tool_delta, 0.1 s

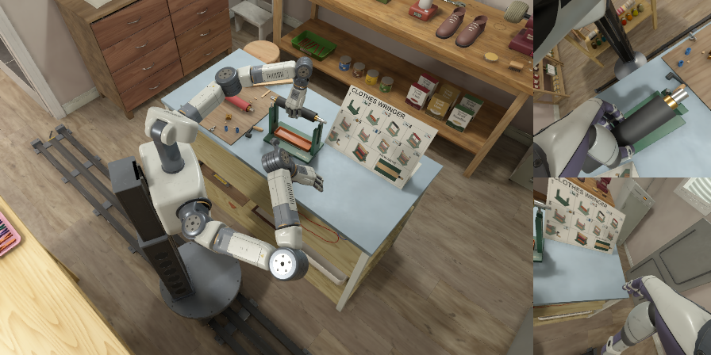R 126 1142 781, 0 100 0, 98 0 21, 96, tips 15 -12 123, 21 106 124, 4 106 125, -13 107 122, -28 104 102. L 127 1214 1256, 24 91 33, 53 -41 75, 38, tips 15 -20 124, 21 -74 125, 4 -74 125, -12 -74 122, -28 -70 109. Base. Camera 2293, 0 81 58, 100 0 0

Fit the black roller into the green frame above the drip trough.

R500500500 L500498505500500500485t499465488i500519496m500511497r500506499l500501500 B500500500
